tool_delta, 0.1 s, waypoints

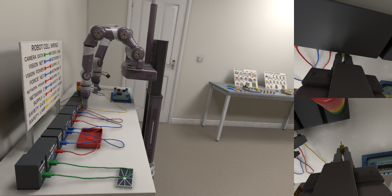R -344 415 1367, -1 100 -1, -14 1 99, 11. L -369 480 1197, 0 100 0, -15 0 99, 11. Base. Camera 1322, 3 29 96, 99 -12 0

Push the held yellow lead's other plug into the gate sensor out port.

R500501501499500499489 L505499500499499499489 B500501500
